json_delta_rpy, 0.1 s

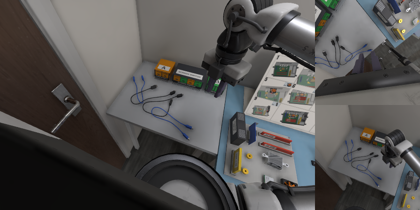R 582 -32 240, -3 -5 -100, -52 -85 6, 21. Camera 237 27 575, 54 22 -81, 37 -93 0

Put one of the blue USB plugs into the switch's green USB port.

{"arm": {"position": {"x": 1.8, "y": 2.9, "z": -7.4}, "rotation": {"roll": -0.1, "pitch": 0.7, "yaw": -4.3}}}
